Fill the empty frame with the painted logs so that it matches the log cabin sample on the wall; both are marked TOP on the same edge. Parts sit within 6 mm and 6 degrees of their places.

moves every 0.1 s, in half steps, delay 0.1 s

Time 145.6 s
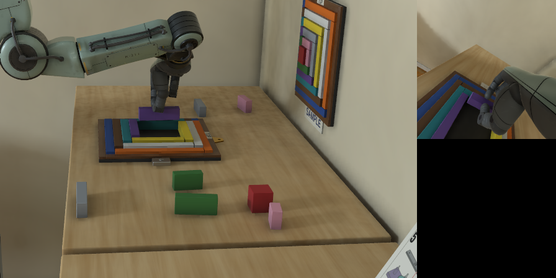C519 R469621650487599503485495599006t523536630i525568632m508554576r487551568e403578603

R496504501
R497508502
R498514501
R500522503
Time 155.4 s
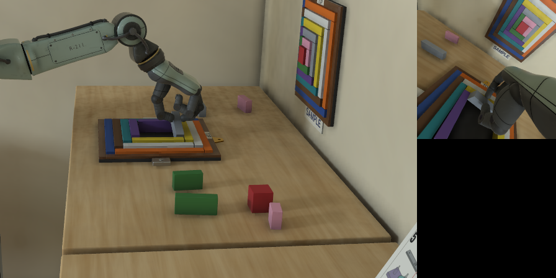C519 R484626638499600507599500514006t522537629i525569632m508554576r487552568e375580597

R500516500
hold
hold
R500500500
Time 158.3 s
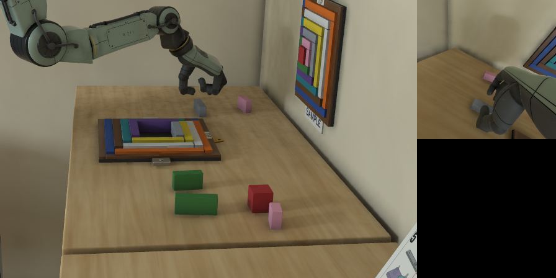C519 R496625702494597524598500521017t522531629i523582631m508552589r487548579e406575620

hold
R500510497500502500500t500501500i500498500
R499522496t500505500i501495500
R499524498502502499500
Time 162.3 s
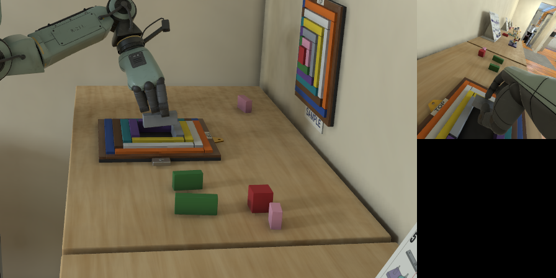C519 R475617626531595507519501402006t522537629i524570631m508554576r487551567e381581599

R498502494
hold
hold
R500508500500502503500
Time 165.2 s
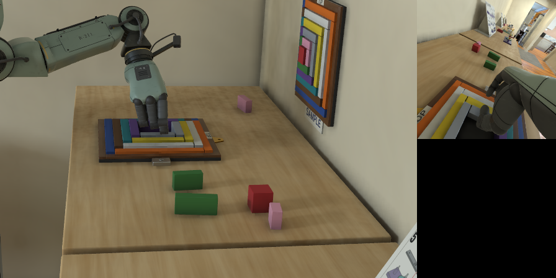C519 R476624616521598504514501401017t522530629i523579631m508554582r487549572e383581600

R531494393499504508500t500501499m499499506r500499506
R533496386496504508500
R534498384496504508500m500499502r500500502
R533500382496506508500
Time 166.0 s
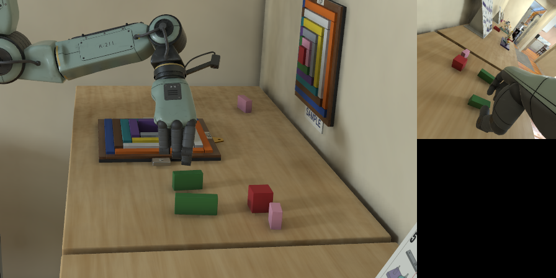C519 R491623566507600503508502400018t522530628i523582630m508552589r487548580e394580599

R532500392496506508500
R527502406498504507500
R521504427496502505500
R513504451
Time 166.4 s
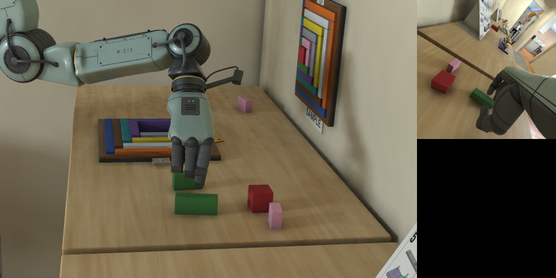C519 R497623544501600502504501400018t522530628i523582630m508552589r487548580e407577593

R507502475
hold
R500500500
hold
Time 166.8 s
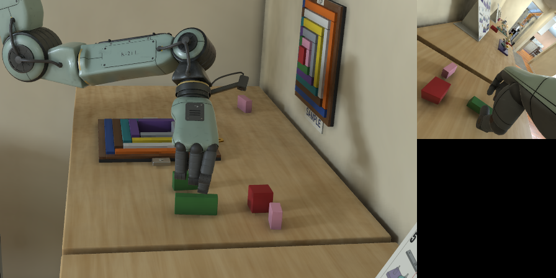C519 R498624539500600500504500400018t522530628i523582630m508552589r487548580e410576591

R502502499t500501500i500499500
R500512500498502501500t500505500i500495500
R498522501
R500524503i500495500
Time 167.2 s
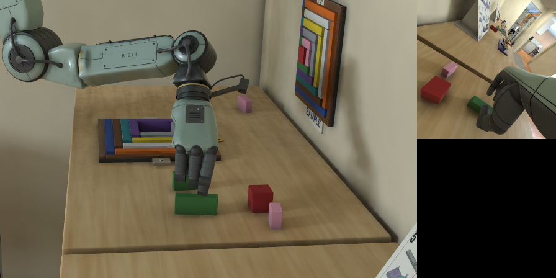C519 R498626539500600499503499400014t522533628i523580630m508552589r487548580e410576591

R501520502i500495500
R500514500t500501500i501495500
R500508500t500502500i501495500
Rt500503500i501495500
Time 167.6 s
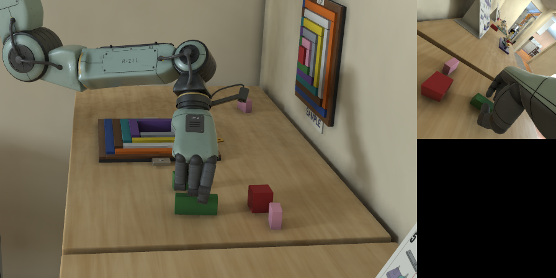C519 R498629539500600499503499400008t522536628i524574631m508552589r487548580e410576592

Rt500503500i500495500
Rt500503500i500495500
Rt500501499i500498499
Rt501503497i501496497m500500498r500500497
Rt501506497i501494496m500500496r500500496
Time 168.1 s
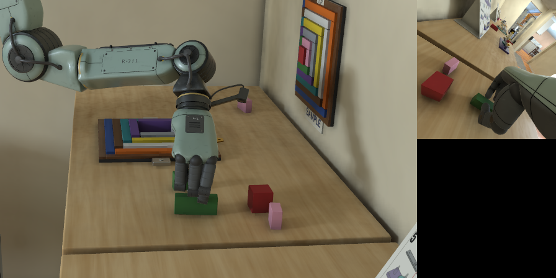C519 R498630539500600499503499400005t522537629i524570631m508552589r487548580e410576592

hold
Rt500508497i501493497m500500496r500500496
Rt501508497m500500496
Rm500500496r500500497
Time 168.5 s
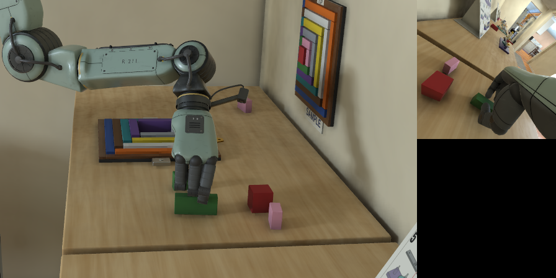C519 R498630539500600499503499400005t522537629i524570631m508552584r487549575e410576592

R500494500m500500496r500501497
R500484500
R497468510500496500500m500500496r500501497
R492454523500490500500
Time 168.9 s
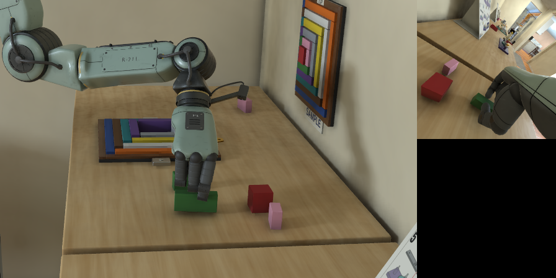C519 R498627539500600499503499400005t522537629i524570631m508552580r487549571e410576592

R482452550501476502500m500501497r500501497
R473458579500462503500
R466472596500452503500
R464484606500448503500m500501499r500501499
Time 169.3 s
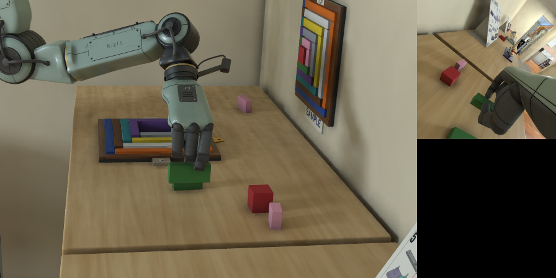C519 R494617553499600499525499403006t522537629i524570631m508553576r487550568e402579595

R463494609500446503500
R463500612502446503500
R463504612502446503500
R463504612501446502500
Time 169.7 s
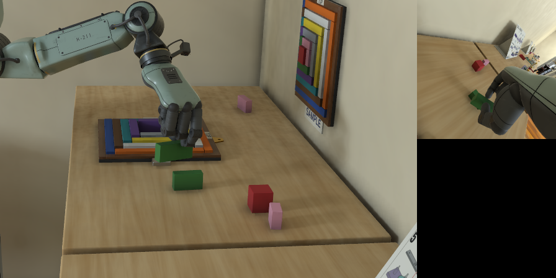C519 R485616577498600497562499421006t522537629i524570631m508554575r487551567e383581599

R463502609501446502500
R463502612501446502500
R463502612501446502500
R463502612502446503500
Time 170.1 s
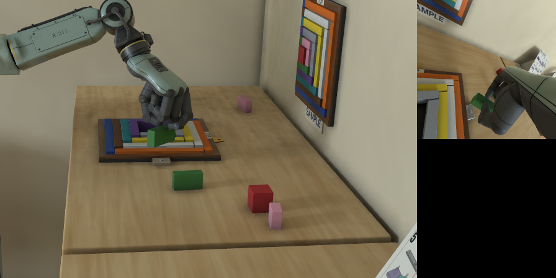C519 R477616601498600494588499452006t522537629i524570631m508554575r487551567e369580596

R463502612502444503500
R463502609501446502500
R466502599501450502500
R471504588501456502500
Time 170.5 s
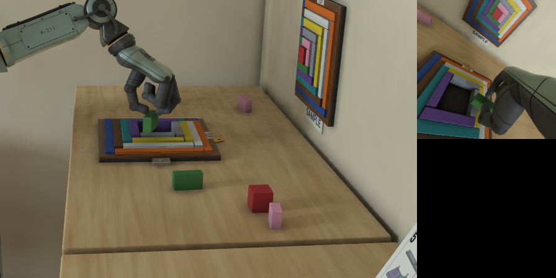C519 R468616624500600492600500491006t522537629i524570631m508554575r487551567e363579590

R478506568503468500500
R484506546503478500500
R491504524504486502500
R496502508
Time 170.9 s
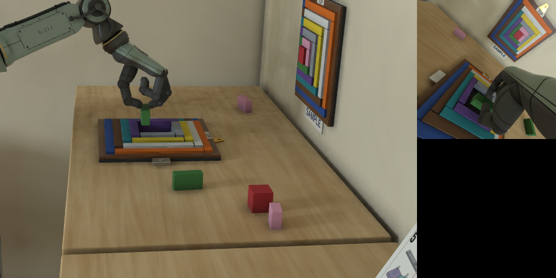C519 R464617638501600492599500514006t522537629i524570631m508554575r487551567e364578587

hold
hold
R500508500504500502500
R497514500505500504500
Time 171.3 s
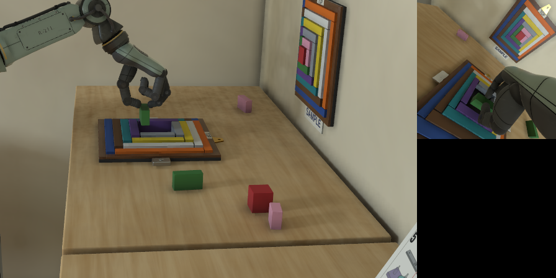C519 R463617638500600494599501515006t522537629i524570631m508554575r487551567e363578587

R497514500
R500510500
R498508501
hold
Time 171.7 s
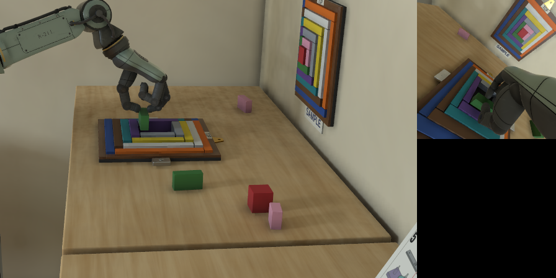C519 R463620638499600496599502515006t522537629i524570631m508554575r487551567e363578587

R499504498507500502500
R498508497514500502500
R498524497
R498536497
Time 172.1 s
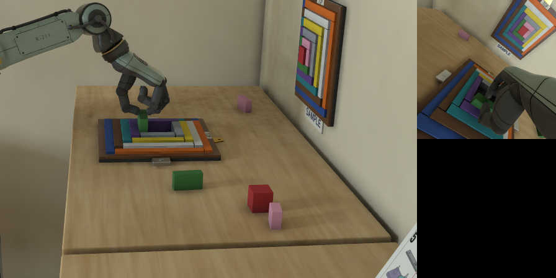C519 R463622638498600502599502515006t522537629i524570631m508554575r487551567e361578587

R499530498
R500516500
R500506500
hold
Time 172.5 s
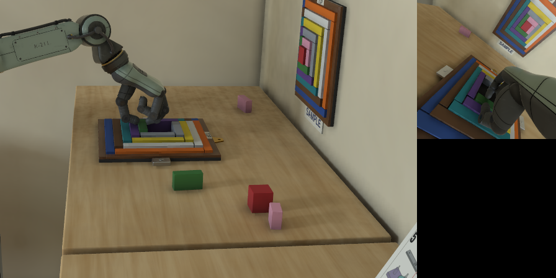C519 R462628638498600502599502515006t522537629i524570631m508554575r487551567e359577587

hold
R499502498t500504498i501496498
R497502500t500500499i500499500
Rt500499500i500501500
R499498498
R499490498t500498501i500502500
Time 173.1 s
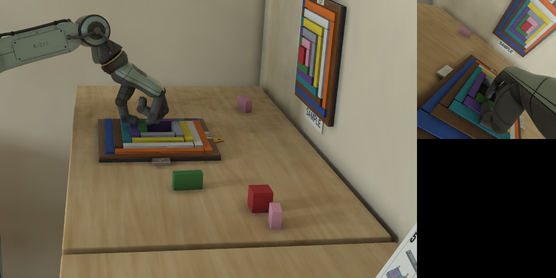C519 R462628638498600502599502515007t522537629i524571631m508554575r487551567e359577586

R500482497t500498500
R508476487500508500500t500495500i499505500m500500501r500500501
R516474471500518500500t500493500i498509500m500499506r500498506
R522482449500530500500t500495500m500499507
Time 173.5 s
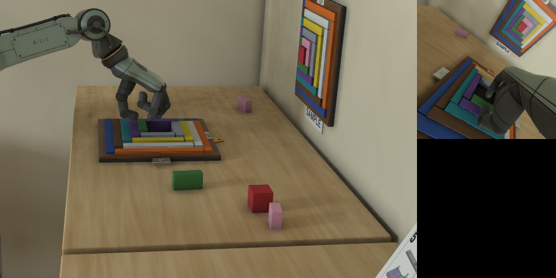C519 R463623635498600502599502511012t522533629i524575631m508554576r487551568e359577587

R529488434500542500500t500499500m500500507r500499506
R534492421499548498500m500500507r500499506
R537496416497550500500m500499506r500499506
R539498414497552500500m500499505
